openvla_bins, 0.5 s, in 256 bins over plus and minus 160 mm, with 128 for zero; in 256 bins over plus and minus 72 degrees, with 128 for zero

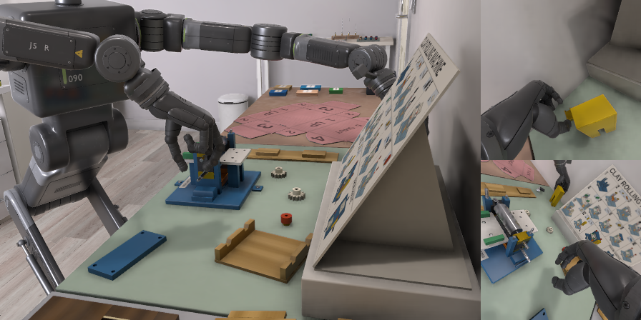R -81 6 812, 5 94 34, 99 -10 13, 25, tips 15 27 124, 24 67 125, 6 67 125, -10 40 66, -21 39 59. L 381 -32 1040, 1 98 18, -83 -9 56, 24, tips 15 -20 124, 15 -74 125, 6 -44 74, -10 -40 66, -22 -39 60. Base. Camera 402, -5 -94 -34

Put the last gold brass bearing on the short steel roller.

128 128 128 128 128 128 66 128 128 128 128 128 128 128 128 128 128 128 128 128 128 128 129 146 134 129 128 128 63 128 128 128 128 128 128 128 128 128 128 128 128 128 128 128 128 128 128
